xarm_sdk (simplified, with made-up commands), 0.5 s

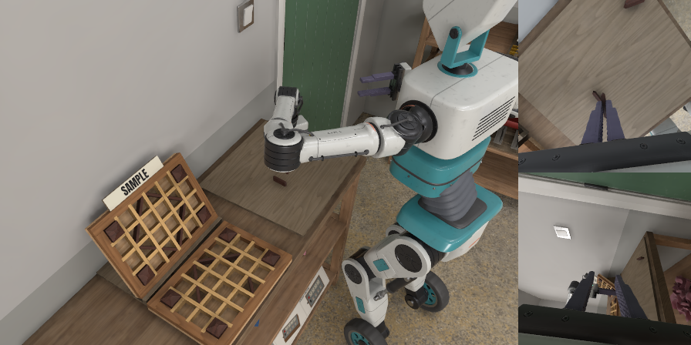R 420 -86 195, 42 91 0, 1 0 -100, 45. L 373 323 89, 0 -1 -100, -26 -97 1, 8. Base. Camera -425 1073 1070, 57 -46 -68, -63 -78 0
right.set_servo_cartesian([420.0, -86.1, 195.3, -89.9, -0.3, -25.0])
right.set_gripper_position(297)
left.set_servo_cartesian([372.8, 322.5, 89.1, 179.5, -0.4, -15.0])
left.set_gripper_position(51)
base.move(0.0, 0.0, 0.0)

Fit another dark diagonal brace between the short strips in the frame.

right.set_servo_cartesian([419.9, -85.9, 195.3, -89.9, -0.3, -25.1])
left.set_servo_cartesian([307.7, 427.3, 89.3, 179.8, 0.1, -18.9])
left.set_gripper_position(0)
